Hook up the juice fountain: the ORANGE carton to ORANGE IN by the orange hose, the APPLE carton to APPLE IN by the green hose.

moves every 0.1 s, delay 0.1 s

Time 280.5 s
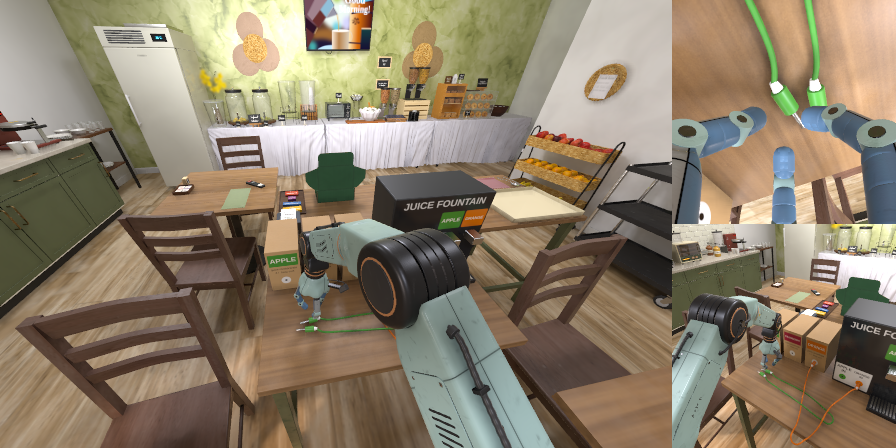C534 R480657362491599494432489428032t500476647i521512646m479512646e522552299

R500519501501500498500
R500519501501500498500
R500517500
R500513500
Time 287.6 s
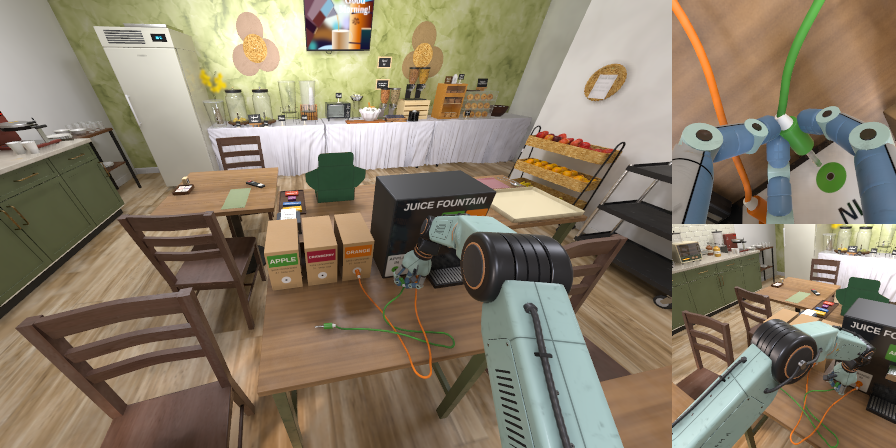C534 R561659390482598506443484581010t500489644i517510647m492499642e562560309

R500501510501494500500
R500500509
R499500507500499500500
R498500507
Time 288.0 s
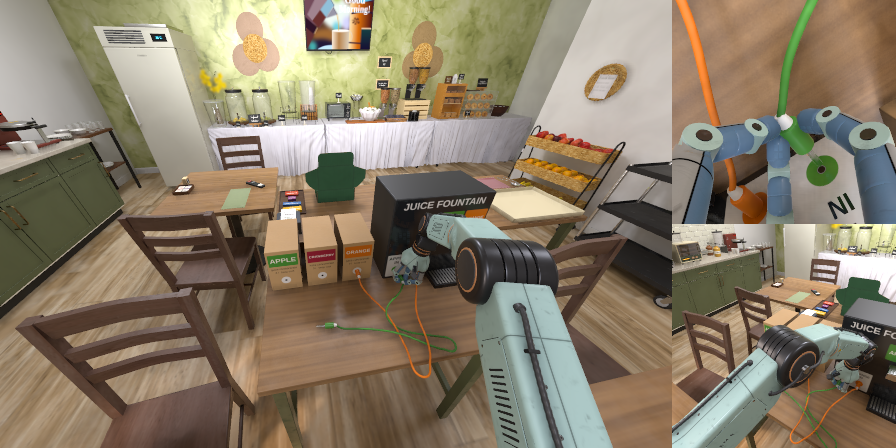C534 R561659394481598505439484577010t500489644i517510647m492499642e562564311

R498500508501500500500
R499501506507501501500
R499500505514502503500
R499500502517503503500
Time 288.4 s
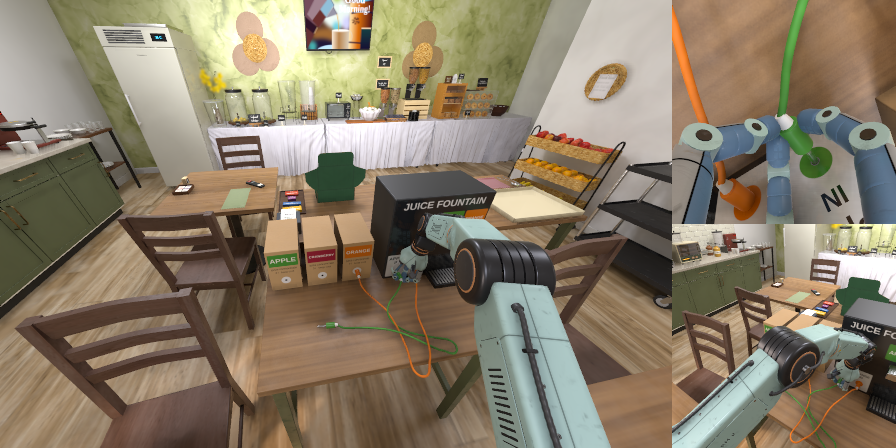C534 R560659397479597516440475576010t500489644i517510647m492499642e562561310

R499500500517503503500
R499500499518503503500
R500500498517503503500
R501499499510502501500m515502493
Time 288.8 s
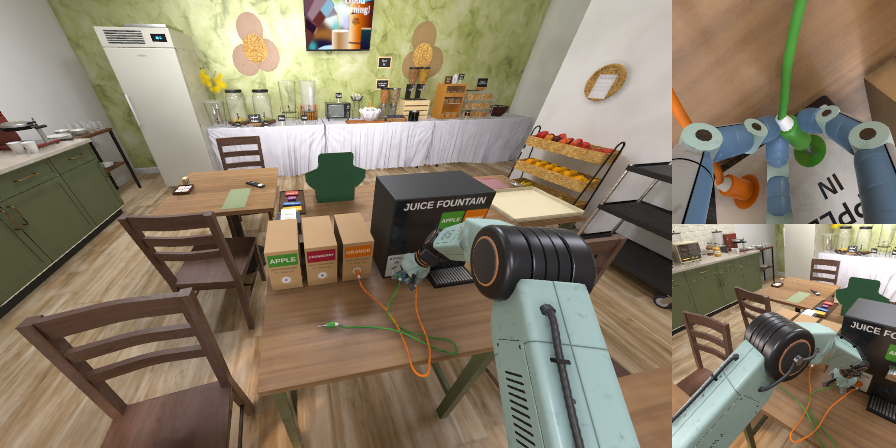C534 R560659397477588541446453570010t500489644i518509647m492499642e563551304

hold
Ri478486487
hold
hold
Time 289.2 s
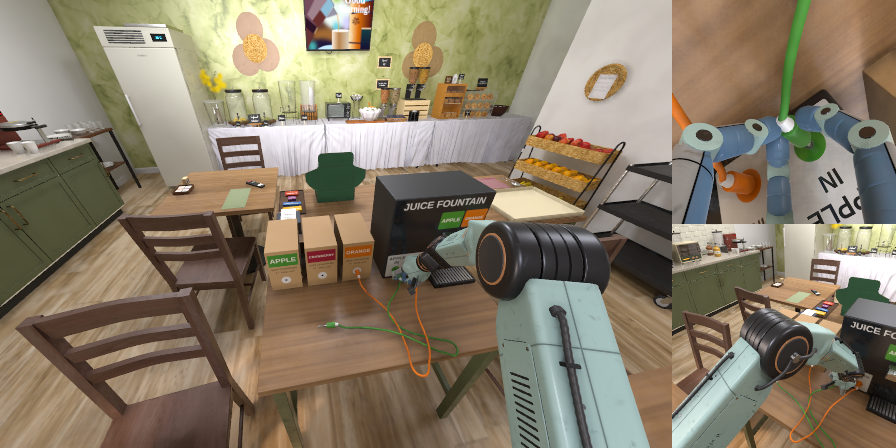C534 R560659397477587543446452569010t500489644i518508647m492499643e563550303

hold
hold
Ri477487487m516501492
hold
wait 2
